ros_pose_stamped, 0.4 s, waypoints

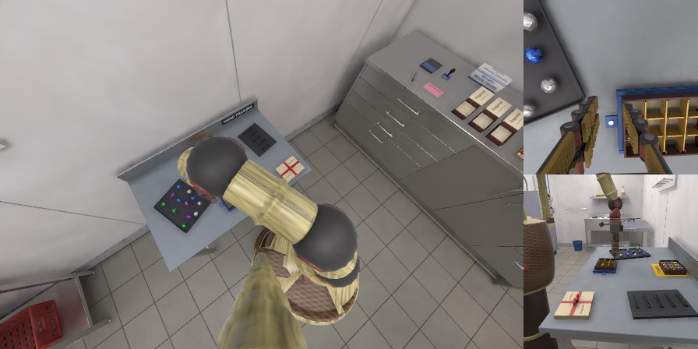R 200 512 69, 0 -2 -100, 76 -65 1, 34. Base. Camera 28 214 998, 35 8 -93, 24 -97 1
pose: {position: {x: 0.1996, y: 0.5121, z: 0.0692}, orientation: {x: 0.908, y: 0.419, z: -0.005, w: 0.008}}
gripper: {position: 0.0340}
base: {forward: 0.0000, left: 0.0000, turn_left: 0.000}

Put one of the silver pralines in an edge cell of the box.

pose: {position: {x: 0.1485, y: 0.5973, z: 0.0629}, orientation: {x: 0.908, y: 0.419, z: -0.005, w: 0.003}}
base: {forward: 0.0001, left: -0.0001, turn_left: 0.000}
